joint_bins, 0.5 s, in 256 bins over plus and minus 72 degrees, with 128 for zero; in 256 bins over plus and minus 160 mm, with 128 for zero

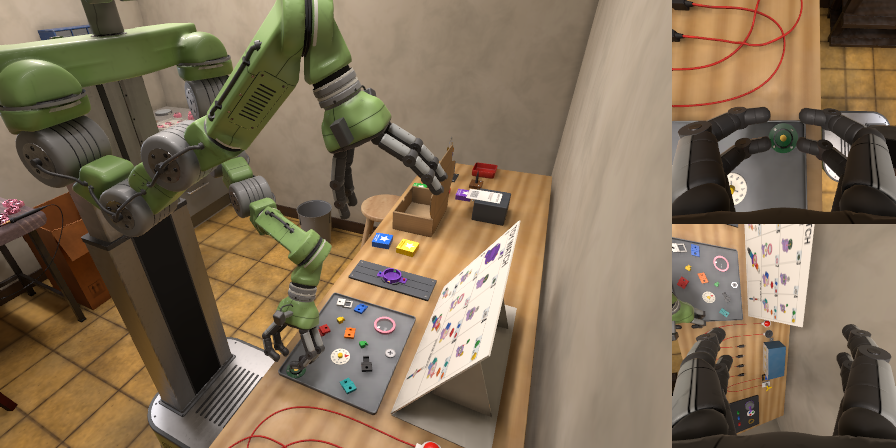R joints -8 55 62 19 127 142 129, 694 -95 486, 41 11 -90, 90 8 42, 126, tips 18 -74 147, 18 74 147, -18 74 147, -18 -74 147. L joints -28 -1 57 40 57 -98 57, 491 -148 54, -1 -50 -87, -100 1 0, 28, tips 18 22 130, 18 -22 131, -18 -22 131, -18 22 131. Torso joints 725. Base. Camera 866 -565 748, -41 74 -53, 89 46 -5

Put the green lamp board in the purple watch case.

128 128 128 128 128 128 128 255 128 128 128 128 128 128 128 128 128 128 128 128 129 131 121 126 126 135 121 56 128 128 128 128 128 128 128 128 128 128 128 128 128 128 128 128
